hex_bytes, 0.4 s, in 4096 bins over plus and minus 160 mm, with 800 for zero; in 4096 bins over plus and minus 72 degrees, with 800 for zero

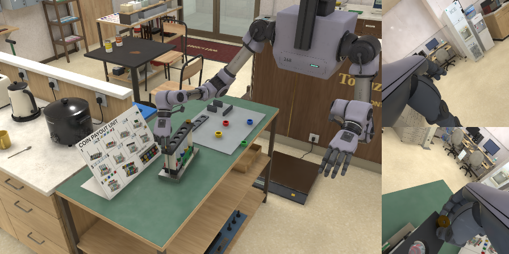R -131 913 1277, 1 100 1, -10 1 -99, 19, tips 14 30 124, 22 64 125, 5 63 125, -11 40 61, -27 38 56. L 451 749 906, -24 94 -24, 57 33 75, 96, tips 15 12 123, 26 -105 124, 5 -106 125, -16 -106 122, -40 -102 103. Base. Camera 1116, -1 53 84, 100 3 0

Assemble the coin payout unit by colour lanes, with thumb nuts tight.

80A7FF8007FB7FDCCFF5C8008008008008008008008008007FF80D7CF7FF80D7D4800800800800800800000800800800800800800800800800800800800800800800800800800
